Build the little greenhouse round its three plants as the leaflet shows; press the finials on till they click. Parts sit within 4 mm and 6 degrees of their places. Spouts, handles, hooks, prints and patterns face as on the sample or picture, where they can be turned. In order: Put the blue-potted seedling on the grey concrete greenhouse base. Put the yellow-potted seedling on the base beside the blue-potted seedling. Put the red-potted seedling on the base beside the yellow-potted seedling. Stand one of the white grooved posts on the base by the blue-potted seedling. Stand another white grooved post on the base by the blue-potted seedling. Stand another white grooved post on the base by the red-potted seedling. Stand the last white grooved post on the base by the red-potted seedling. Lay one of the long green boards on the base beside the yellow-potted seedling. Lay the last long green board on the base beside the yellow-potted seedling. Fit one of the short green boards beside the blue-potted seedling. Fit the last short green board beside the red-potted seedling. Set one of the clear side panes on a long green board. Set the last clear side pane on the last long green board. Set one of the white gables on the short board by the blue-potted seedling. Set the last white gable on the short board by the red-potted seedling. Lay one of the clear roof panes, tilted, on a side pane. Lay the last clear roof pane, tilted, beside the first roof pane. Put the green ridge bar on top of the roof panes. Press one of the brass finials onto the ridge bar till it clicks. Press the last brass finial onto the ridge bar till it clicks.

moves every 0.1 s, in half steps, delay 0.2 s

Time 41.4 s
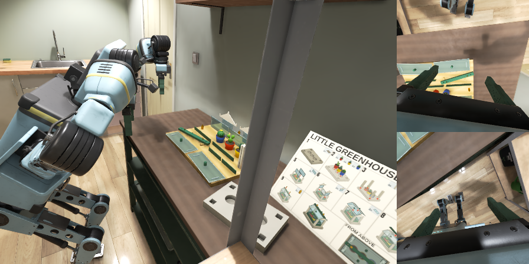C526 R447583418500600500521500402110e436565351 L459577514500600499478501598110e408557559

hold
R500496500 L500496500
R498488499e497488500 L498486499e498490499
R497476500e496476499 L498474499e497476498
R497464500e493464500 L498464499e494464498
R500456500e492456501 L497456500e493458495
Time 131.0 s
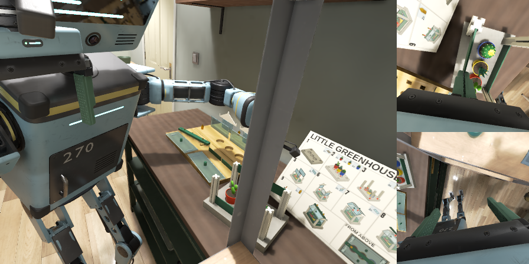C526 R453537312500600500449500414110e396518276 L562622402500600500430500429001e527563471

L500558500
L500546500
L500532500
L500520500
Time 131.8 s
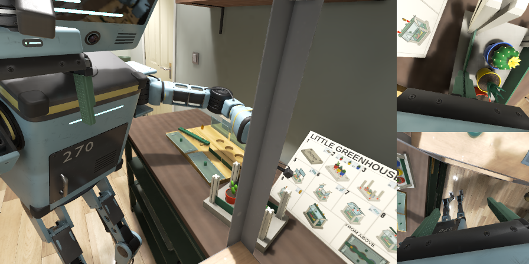C526 R453537312500600500449500414110e396518276 L562639402500600499430500429001e527570469

hold
hold
hold
L500488500
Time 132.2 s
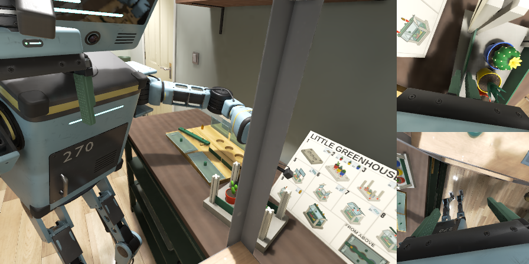C526 R453537312500600500449500414110e396518276 L562639402500600499430500429012e527570469

L500470500
L500446503498502499511
L498426506
L492412519500504497500
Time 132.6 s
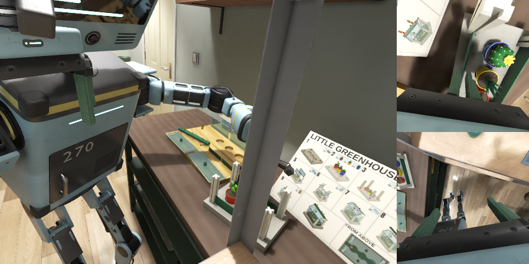C526 R453537312500600500449500414110e396518276 L562633402501600499430500429013e527567471

L485408538498506496500
L477422560497508498500
L468446583497510498500e471474590
L464474595495510497500
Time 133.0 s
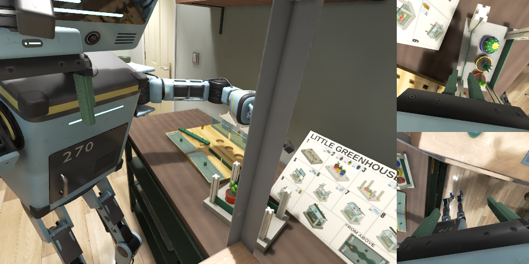C526 R453537312500600500449500414110e396518276 L559614410503600497427500432023e525560481

L461496600495510497500
L460516601495512497500
L461528600495512497500
L462534598495512497500
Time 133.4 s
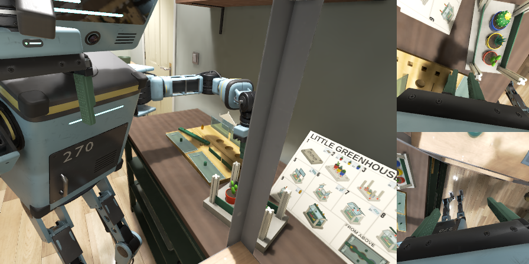C526 R453537312500600500449500414110e396518276 L551612431506600493421500438023e513559504

L462538598495510497500
L463540597495510497500
L461540595494510498500
L462540591496508499500
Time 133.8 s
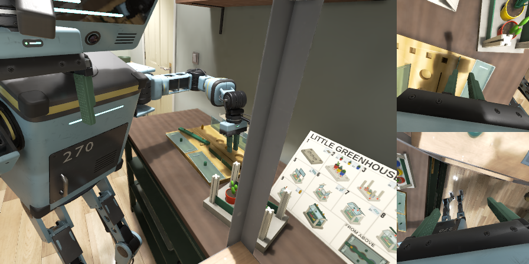C526 R453537312500600500449500414110e396518276 L542620452509599489417501445023e495561523

L466542586497508498500e419498545
L473540569
L482534546498502499500
L490524527
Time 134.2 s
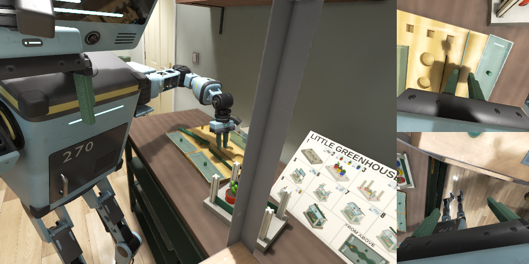C526 R453537312500600500449500414110e396518276 L535629470509598485414501450023e478560533

hold
hold
hold
hold
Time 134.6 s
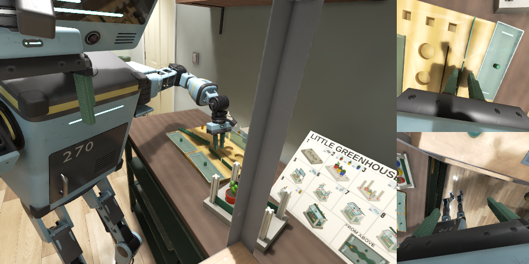C526 R453537312500600500449500414110e396518276 L533632474509598485414501450023e475559534

L500518500
L500536500
L500546500
L500546500
L500538500
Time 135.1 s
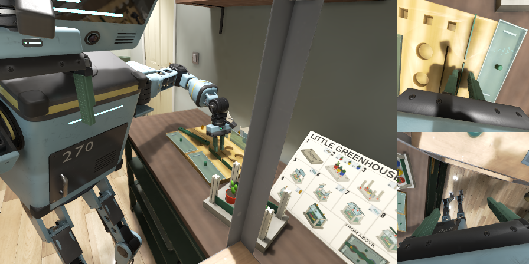C526 R453537312500600500449500414110e396518276 L533637474509598485414501450023e477560533

L500528500
L500514500
hold
hold
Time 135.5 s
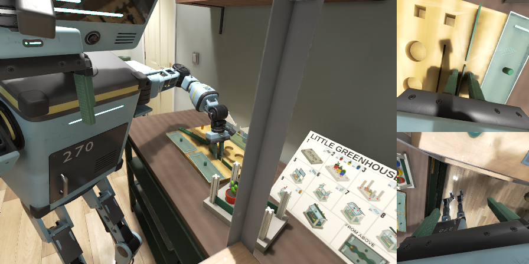C526 R453537312500600500449500414110e396518276 L533644474509598485414501450023e479560532

L500500500500500500476
hold
hold
hold
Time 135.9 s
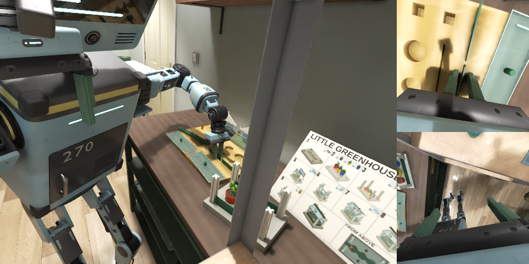C526 R453537312500600500449500414110e396518276 L533644474509598485414501450008e479560532

hold
hold
L500482500
L500464500
L500448497500502500500
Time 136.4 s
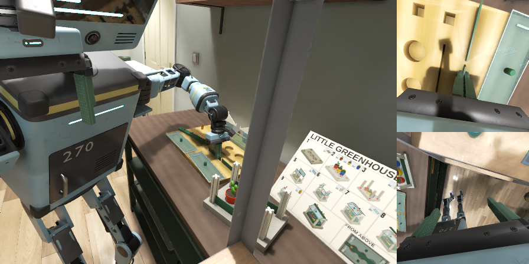C526 R453537312500600500449500414110e396518276 L533644474509598485413501450001e478560532

L501436496500504500500e487504505
L505418486500512500500
L507408476500520500500
L510408458502526501500
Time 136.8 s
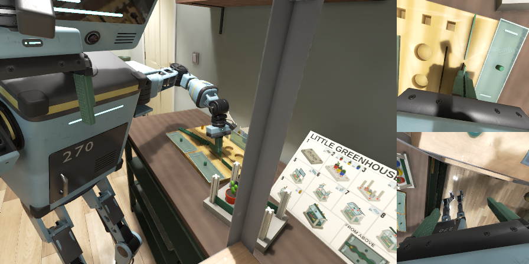C526 R453537312500600500449500414110e396518276 L534631473509598485412501452001e475560534

L515416442502528501500
L521428426500530500500
L525442417500532500500
L526456408500536500500
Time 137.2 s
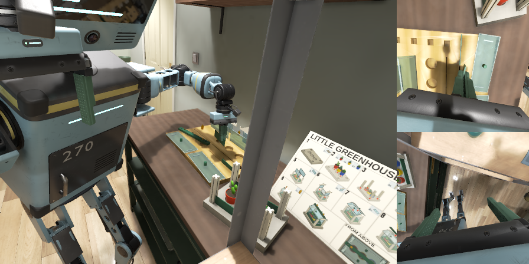C526 R453537312500600500449500414110e396518276 L536612463506598484405501470001e486559529

L527468404500536500500
L526478401500536500500
L528484399500536500500
L529490400500536500500
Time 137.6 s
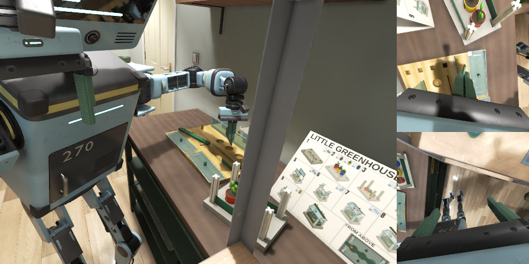C526 R453537312500600500449500414110e396518276 L542603443501599483400500496001e504559515

L528492402498536499500e563488412
L528494402498536499500
L529492400498536499500
L528494399500536500500
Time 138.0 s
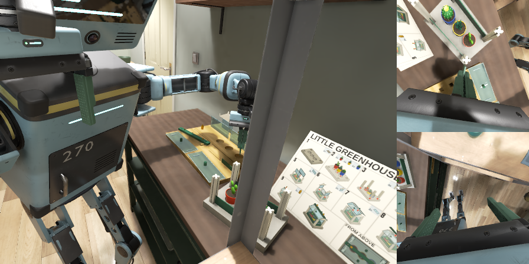C526 R453537312500600500449500414110e396518276 L549601421496598483403500523001e518557496

L528494399500536500500
L529494398500534500500
L529496398498532499500
L529500398500528497500
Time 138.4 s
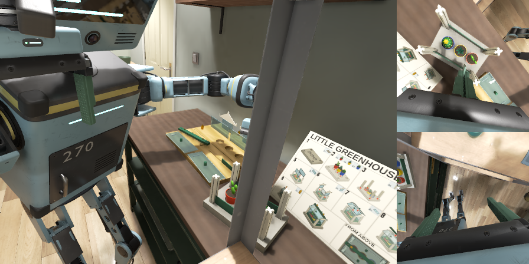C526 R453537312500600500449500414110e396518276 L555600399491598485413500549001e527556473

L529504400500526497500
L527510411500522500500
L523518426500516500500
L518524451
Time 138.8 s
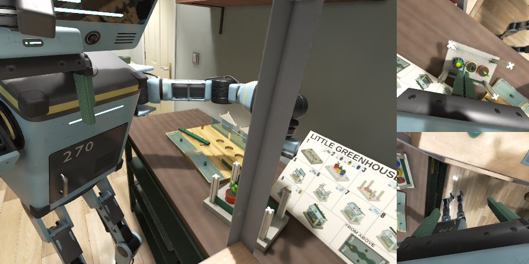C526 R453537312500600500449500414110e396518276 L561600378488598487425500566001e528556447

L510522475500502497500
L505514493
hold
hold
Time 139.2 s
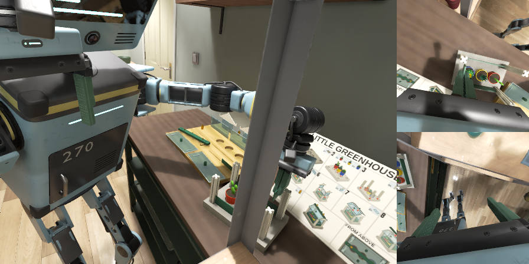C526 R453537312500600500449500414110e396518276 L564605368488598488429500570001e526557438

L500500500
L500502500
L500510500505500496500
L500520500507498493500
L500522497505498493500
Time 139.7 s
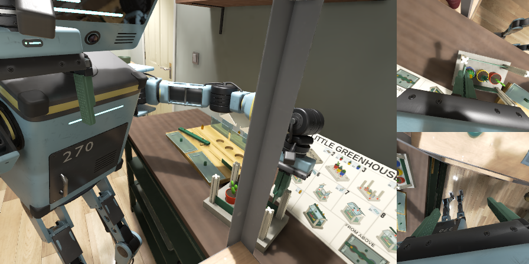C526 R453537312500600500449500414110e396518276 L564606369488599488429500570001e526557438

L498518499502500497500
L498512499
L498508499
L498506499499500502500
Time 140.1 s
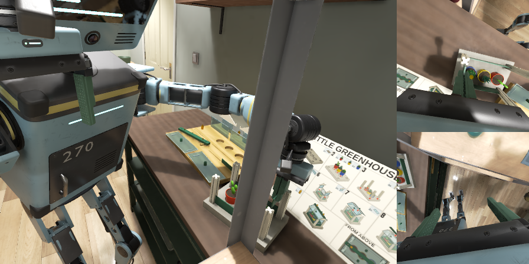C526 R453537312500600500449500414110e396518276 L564610368492599491428500570001e526559437

L498508499
L502514501494500505500
L503516502491500509500
L503512502
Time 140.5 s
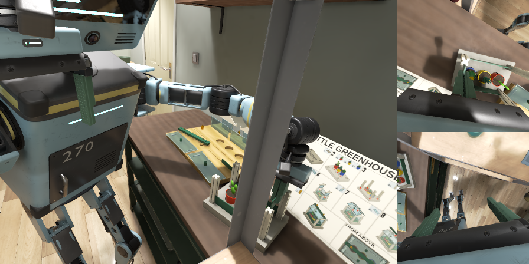C526 R453537312500600500449500414110e396518276 L564611368491599490428500570001e527560438

hold
L500500500
hold
L500502500
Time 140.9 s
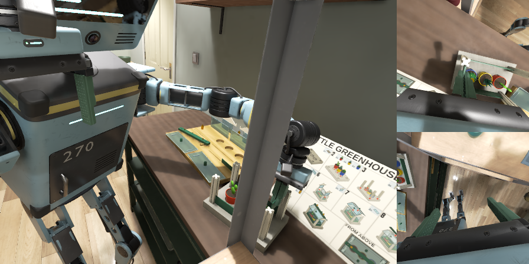C526 R453537312500600500449500414110e396518276 L564613368487598487428500570001e527561438

L500518500
L500536500
L500552500
L500560500
